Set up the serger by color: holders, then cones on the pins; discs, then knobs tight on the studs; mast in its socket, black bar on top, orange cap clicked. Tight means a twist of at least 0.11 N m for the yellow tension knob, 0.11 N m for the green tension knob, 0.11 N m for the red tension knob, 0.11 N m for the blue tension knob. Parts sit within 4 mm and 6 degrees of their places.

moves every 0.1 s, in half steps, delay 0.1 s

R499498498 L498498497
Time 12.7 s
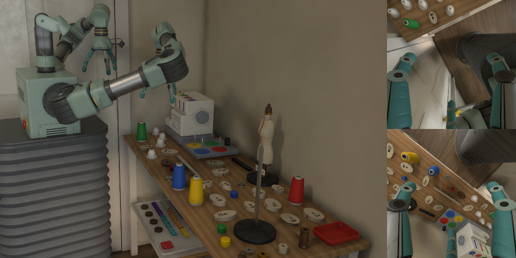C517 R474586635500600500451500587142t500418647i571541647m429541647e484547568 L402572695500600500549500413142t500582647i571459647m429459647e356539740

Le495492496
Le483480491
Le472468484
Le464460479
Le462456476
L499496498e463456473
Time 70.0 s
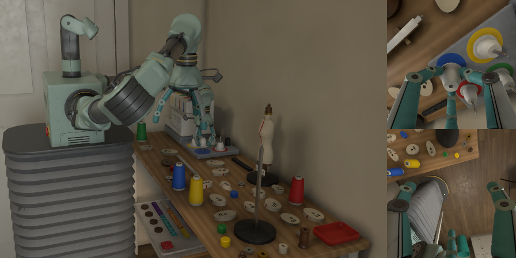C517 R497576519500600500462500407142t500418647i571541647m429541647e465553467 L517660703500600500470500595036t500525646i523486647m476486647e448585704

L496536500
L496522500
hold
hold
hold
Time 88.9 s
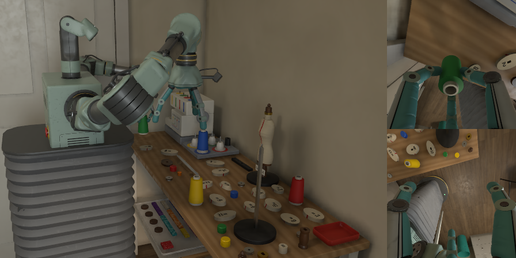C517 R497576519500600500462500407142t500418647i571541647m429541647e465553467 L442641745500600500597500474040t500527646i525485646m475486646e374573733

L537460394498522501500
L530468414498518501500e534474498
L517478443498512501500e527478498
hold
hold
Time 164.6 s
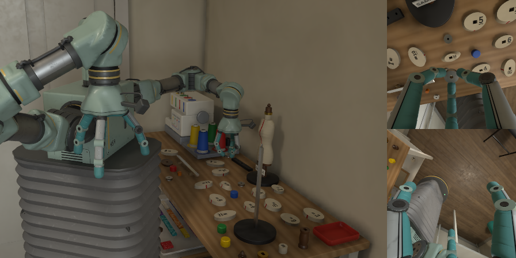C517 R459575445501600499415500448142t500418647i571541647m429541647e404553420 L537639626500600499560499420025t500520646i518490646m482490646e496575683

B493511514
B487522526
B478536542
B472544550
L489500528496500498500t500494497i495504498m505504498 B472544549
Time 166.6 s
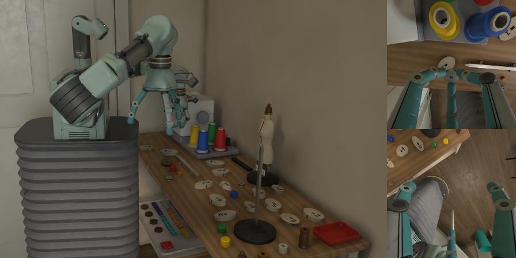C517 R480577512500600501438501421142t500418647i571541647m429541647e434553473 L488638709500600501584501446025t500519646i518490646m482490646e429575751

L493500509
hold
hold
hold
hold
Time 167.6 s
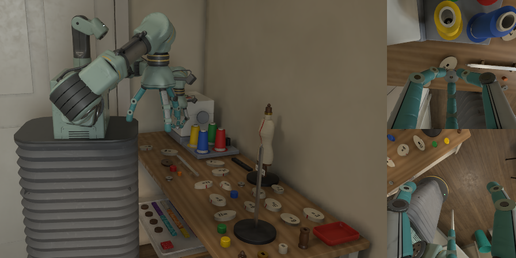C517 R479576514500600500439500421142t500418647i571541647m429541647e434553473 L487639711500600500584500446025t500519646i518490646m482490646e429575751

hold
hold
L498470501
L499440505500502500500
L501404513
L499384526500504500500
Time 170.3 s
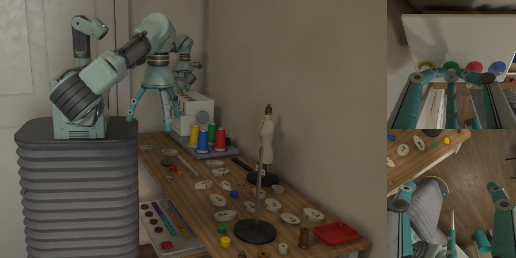C517 R479576514500600500439500421142t500418647i571541647m429541647e434553473 L493607780500600500580500439025t500519646i518490646m482490646e431561748

hold
hold
L498496497
hold
hold
hold
Lt500495498m506503497
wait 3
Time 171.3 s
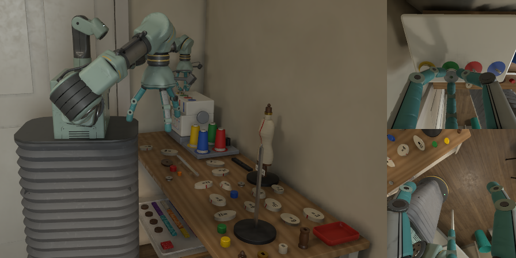C517 R479576514500600500439500421142t500418647i571541647m429541647e434553473 L493607779500600500580500439025t500519646i518490646m483489646e431561748

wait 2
L496500498
L495504499
L493508500
L493510500
L493510500i494503498m505505498
L496510500
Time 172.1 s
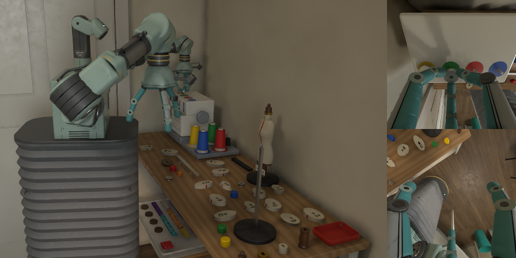C517 R479576514500600500439500421142t500418647i571541647m429541647e434553473 L492608779500600500580500439025t500519646i518490646m483489646e430562749

L497510499
L497510499
L497510499
L497510499
L496510498
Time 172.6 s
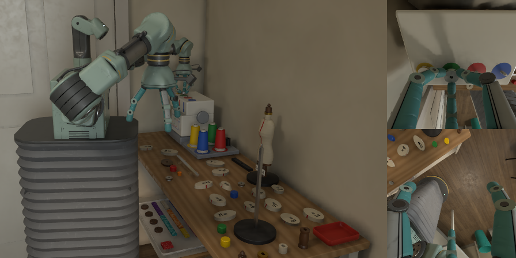C517 R479576514500600500439500421142t500418647i571541647m429541647e434553473 L492611780500600500580500439025t500519646i518489646m482490646e429563749

L498510497
L496510498
L497510499
L497508499
hold
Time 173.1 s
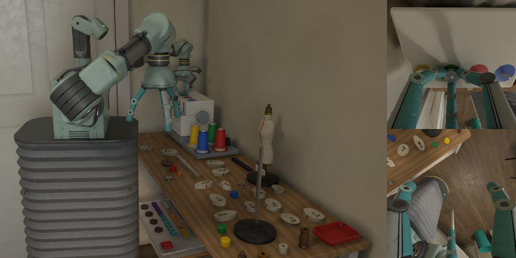C517 R479576515500600500439500421142t500418647i571541647m429541647e434553473 L492613780500600500580500439025t500520646i518489646m482490646e429565750

L497496499
hold
hold
Li495504498m506503498
hold
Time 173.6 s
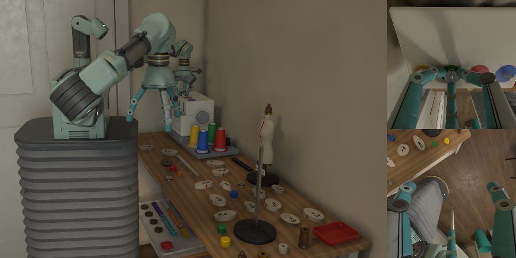C517 R479576514500600500439500421142t500418647i571541647m429541647e434553473 L492613780500600500580500439025t500520646i518490646m482490646e429565750

hold
L498498497t500496498i496503498m505503498
Lt500499499i498501499m501501499
Lt500501500i500499500m499500500
Lt500502500i502499500m498499500
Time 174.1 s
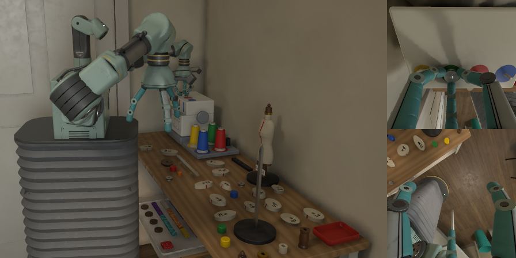C517 R479576514500600500439500421142t500418647i571541647m429541647e434553473 L492613779500600500580500439026t500521646i519489646m482489646e429565750

Lt500503500i503498500m497498500
Lt500504500i504498500m496498500
Lt500506500i506497500m495497500
Lt500505501i506496501m495497501
Li506497501
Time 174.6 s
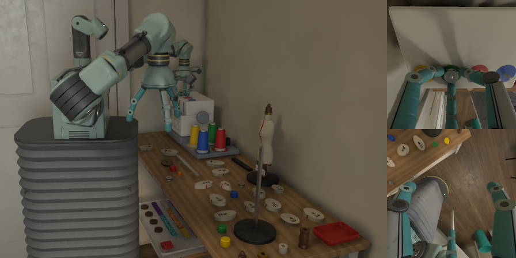C517 R479576514500600500439500421142t500418647i571541647m429541647e434553473 L492613779500600500580500439038t500527646i524486646m477487646e429565750

Li504497501m496498501
L497492499t500501500
L496466498
L492440491
L478434460500502500500i499501500m501500500
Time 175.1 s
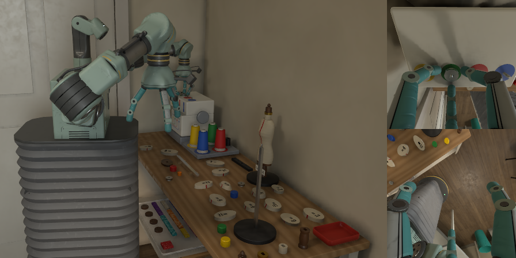C517 R479576515500600500439500421142t500418647i571541647m429541647e434553473 L492610779500600500580500439045t500529647i527484647m473485647e429563749

L459448424i498502500
L445484393m501501500
L440516377
L445542370
L454554365
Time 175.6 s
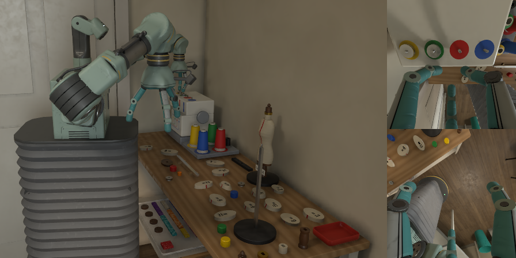C517 R478576514500600500439500421142t500418647i571541647m429541647e434553473 L484607761501600500579500439042t500529646i525486647m474485647e416565753

L466558362
L476558358
L482558357
L486558357
L491560356
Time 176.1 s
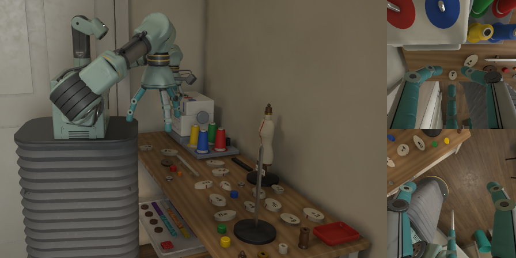C517 R479576514500600500439500421142t500418647i571541647m429541647e434553473 L479619734500600501579500439042t500529646i525486647m474486647e413571755

L496560358
L499560358
L501560357e583496478
L501558357500498500500
L501558357
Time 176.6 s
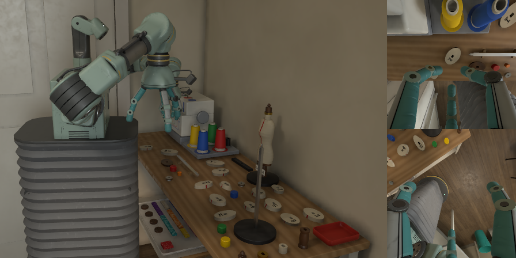C517 R479576514500600500439500421142t500418647i571541647m429541647e434553473 L479631707500600500579500439042t500529646i525486647m474486647e425572752

L502558359
L502558359
L502560359
L501560357
L502560359
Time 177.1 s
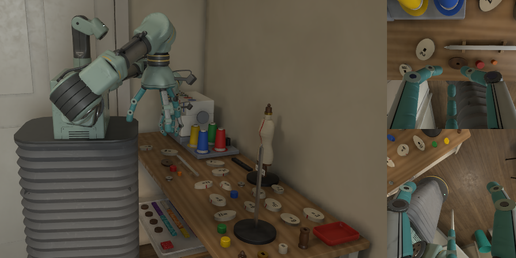C517 R479576514500600500439500421142t500418647i571541647m429541647e434553473 L480642680500600501579501439042t500529646i525486647m474486647e449575742

L501558357
L502558359
L502558359
L502560359
L501558362
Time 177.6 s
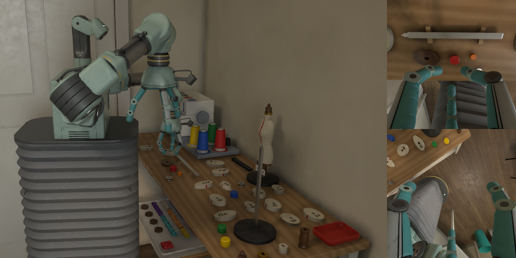C517 R479576514500600500439500421142t500418647i571541647m429541647e434553473 L481654652500600501579501439042t500529646i525486647m474486647e472584721

L501552373
L500544395
L499530428
hold
hold
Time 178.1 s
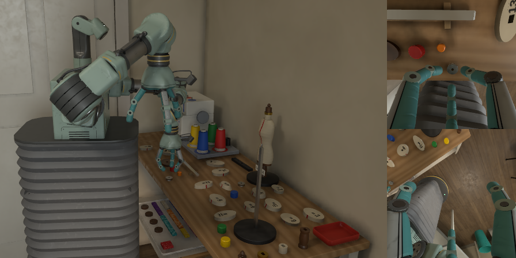C517 R479577514500600500439500421142t500418647i571541647m429541647e434553473 L482663633500600500580500439042t500529646i525486647m474486647e483593702

hold
hold
hold
hold
hold
L498498504
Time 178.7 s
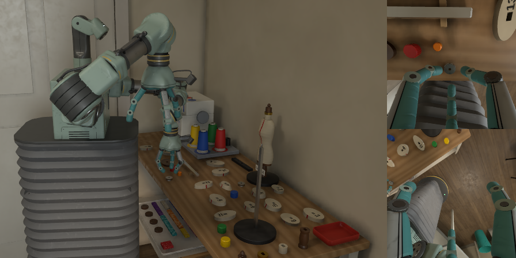C517 R479576514500600500439500421142t500418647i571541647m429541647e434553473 L482663632500600500579500439042t500529646i525486647m474486647e483593702

L499498505
hold
hold
hold
L495520503500502500500
L492542507
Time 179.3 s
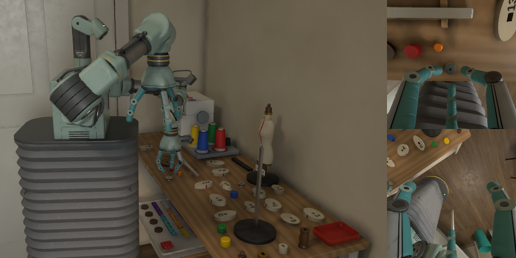C517 R479576514500600500439500421142t500418647i571541647m429541647e434553473 L482663633500600500579500439042t500529646i525486647m474486647e483593702

L491556508
L492554507
L495536503
L497520502
hold
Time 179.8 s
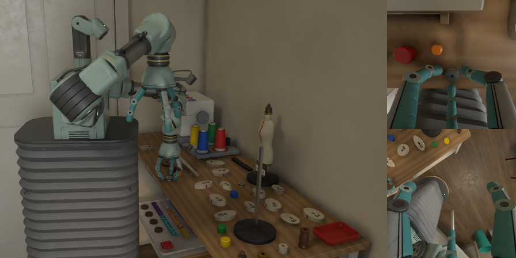C517 R479576514500600500439500421142t500418647i571541647m429541647e434553473 L481672634500600500579500439042t500529646i525486647m474486647e482599702

hold
hold
hold
Lt500495500i495502500m505502500
hold
Lt500495500
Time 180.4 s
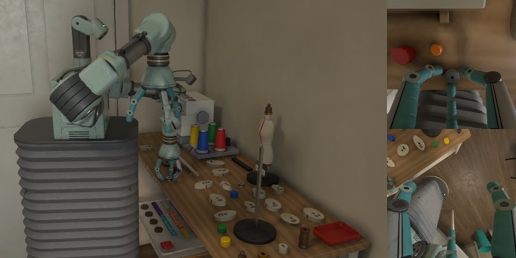C517 R479576514500600500439500421142t500418647i571541647m429541647e434553473 L481672634500600500579500439037t500525647i523487647m477487647e482599702

Lt500495500i495503500m505503500
Lt500495500i495503500
Lt500495500m505503500
Lt500495500i495503500m505503500
Lt500499500i499501500m501501500
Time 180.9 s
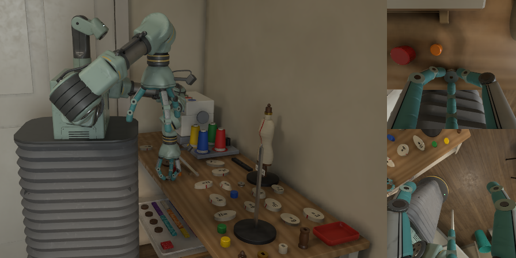C517 R479576514500600500439500421142t500418647i571541647m429541647e434553473 L481672634500600500579500439026t500519647i519489647m481489647e482599702

Lt500497498i495503497m505503497
Lt500494497i491505496m508505496
L499486505i492505496
L498456513i493504497
L498428536
L500410570500502500500
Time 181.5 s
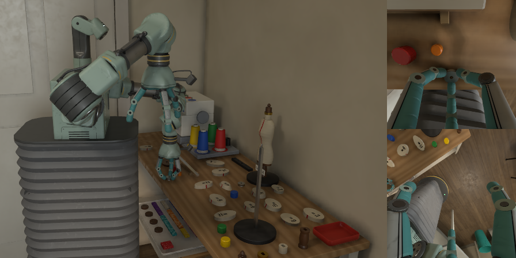C517 R479576514500600500439500421142t500418647i571541647m429541647e434553473 L481669634500600500579500439025t500519646i518490646m482489646e481596704

L500410605
L500416628
L499422638500502500500
L499426643
L501428642500504500500
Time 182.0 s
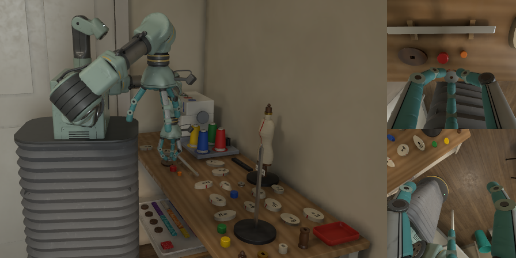C517 R479576514500600500439500421142t500418647i571541647m429541647e434553473 L481653655500600500578500438025t500519646i518490646m482489646e468582726

L501428642
L501428642
L499428643500502500500e374452582
L499430643e378458569
L499430643500502500500
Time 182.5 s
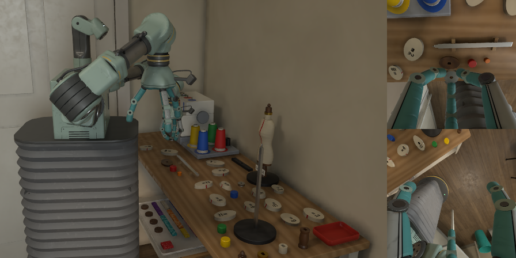C517 R479576514500600500439500421142t500418647i571541647m429541647e434553473 L482640682500600500577500436025t500519646i518490646m482489646e444572744

L501430642
L501428642500504500500
L501428642
L503428641
L506428641
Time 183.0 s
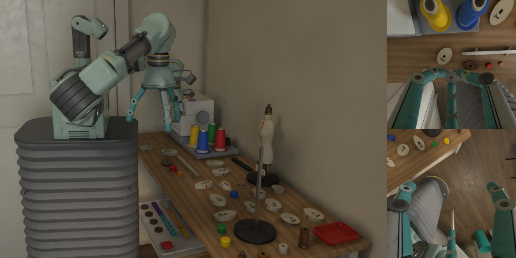C517 R479576514500600500439500421142t500418647i571541647m429541647e434553473 L482626710500600499576499435025t500519646i518490646m482489646e424569752

L509430639
L513428639500502500500
L520428638502504499500
L527426635
L538426633503504501500i494505497m507505497
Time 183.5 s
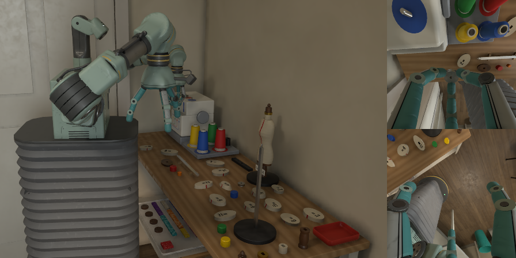C517 R479576514500600500439500421142t500418647i571541647m429541647e434553473 L485613737500600499575499434025t500519646i518490646m482489646e417566753

L549432629503504501500
L563440628
L562468612502504499500
L553504587
L533528555
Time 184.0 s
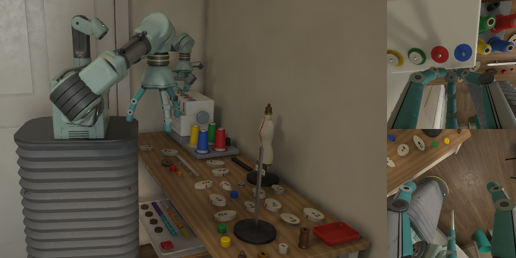C517 R479576514500600500439500421142t500418647i571541647m429541647e434553473 L495602761500600499574499433025t500519646i518490646m482489646e429559748

L518530529502502499500
hold
hold
hold
hold
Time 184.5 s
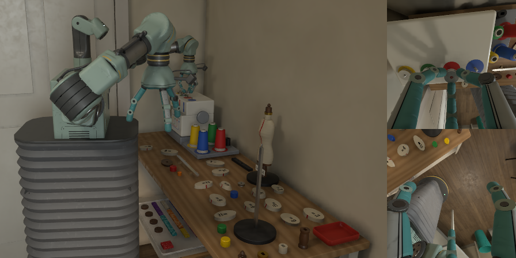C517 R478576515500600500439500421142t500418647i571541647m429541647e434553473 L499607767500600500573500432025t500519646i518490646m482489646e432560748

hold
hold
hold
L498496497
hold
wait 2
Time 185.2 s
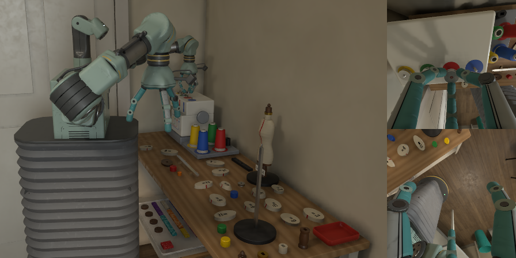C517 R479576514500600500439500421142t500418647i571541647m429541647e434553473 L499607766500600500573500432025t500519646i518490646m482489646e432560748

Lm506505497
hold
L496498498
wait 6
L497500499
L496504500
L496510500
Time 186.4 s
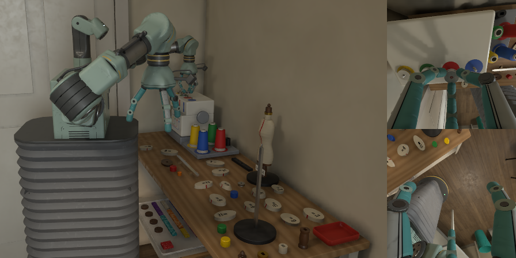C517 R479576514500600500439500421142t500418647i571541647m429541647e434553473 L499607766500600500573500432025t500519647i518490646m482490646e431560748

L494512501
L496512500
L496512500
L497512499
L497512499
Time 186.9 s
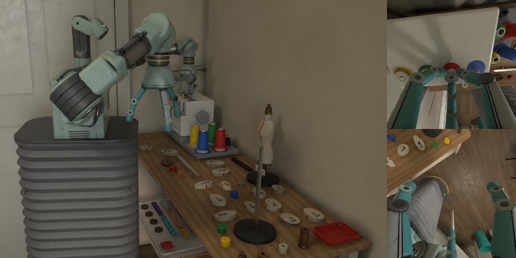C517 R479576514500600500439500421142t500418647i571541647m429541647e434553473 L498610766500600500573500432025t500519647i518490646m482490646e431562748

L497512499
L497512499t500493497
L497512499
L497512499
hold
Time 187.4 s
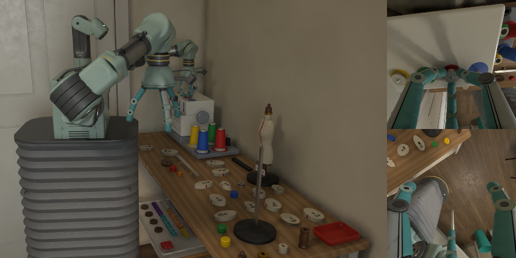C517 R479576514500600500439500421142t500418647i571541647m429541647e434553473 L498613767500600500573500432025t500519646i518490646m481490646e430563749

L499504498
hold
hold
L497498499
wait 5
Lt500495498i496503498m504503498
Lt500499500i499501500m501501500
Lt500501500i501500500m499500500
Lt500502500i502499500m498499500
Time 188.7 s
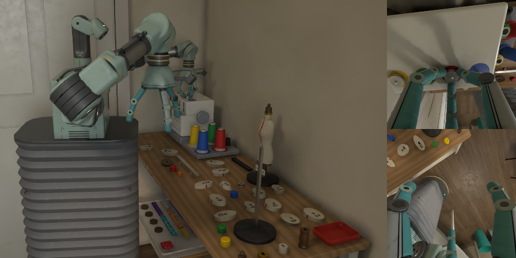C517 R479576514500600500439500421142t500418647i571541647m429541647e434553473 L498613766500600500573500432027t500521647i519490646m480489647e430564749

L499498498t500503500i503498500m497498500
Lt500505500i504498500m496498500
Lt500509500i507496500m493496500
Lt500509500i507495500m493496500
Lt500506500i506496500m495497500
Lt500501500i504497500m499499500
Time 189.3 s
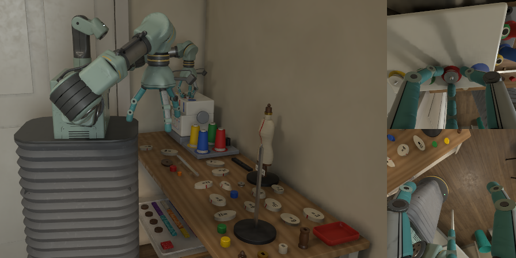C517 R479576514500600500439500421142t500418647i571541647m429541647e434553473 L498613766500600500573500432044t500530647i525485646m474485646e430564749

L497492499t500498500
L497474499500494500500i502499501
L501454490500484500500i499501501m501501500
L512444462500464500500i497502500m502501500
L524446432500446500500
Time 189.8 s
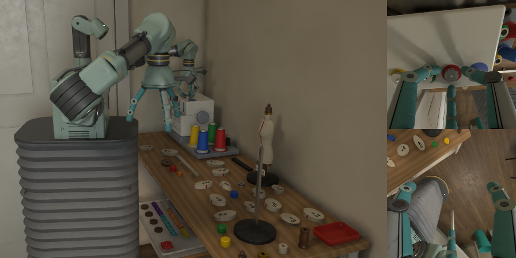C517 R479576515500600500439500421142t500418647i571541647m429541647e434553473 L498610766500600500576500435045t500529647i528484647m474485646e431561748

L535462402500440500500
L543476385501440502500
L546490379501442502500
L547496376500440500500
L547498376500440500500
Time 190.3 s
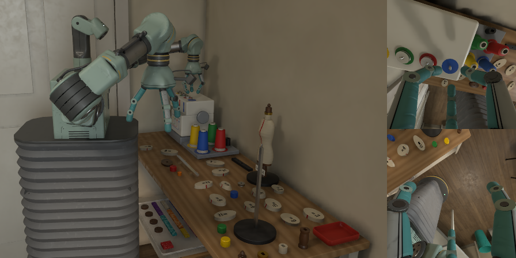C517 R479576514500600500439500421142t500418647i571541647m429541647e434553473 L506604747500600500595500468042t500529647i526485646m475486646e438559745

L545498380500440500500
L539498395500446500500
L530498414500456500500
L518498445497472499500
hold
